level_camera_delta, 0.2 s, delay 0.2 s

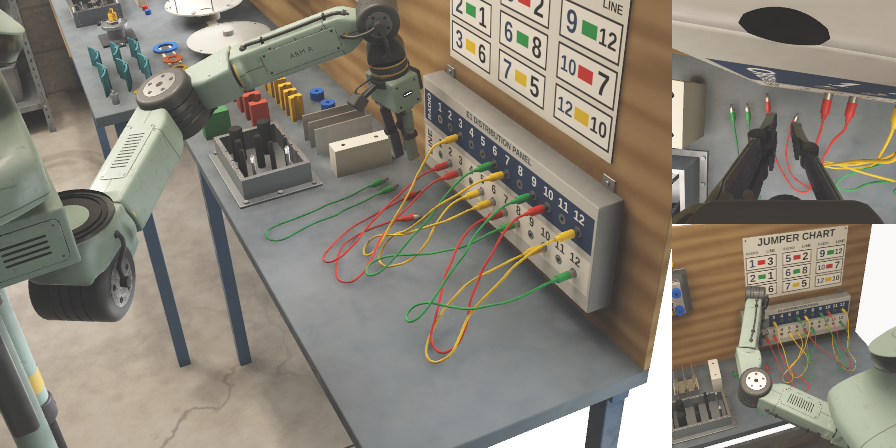R 65 699 1247, 16 99 3, 50 -5 -87, 18. Base. Camera 829, -5 56 83, 100 9 0

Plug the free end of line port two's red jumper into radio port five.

R488572528504495504500 B500500500
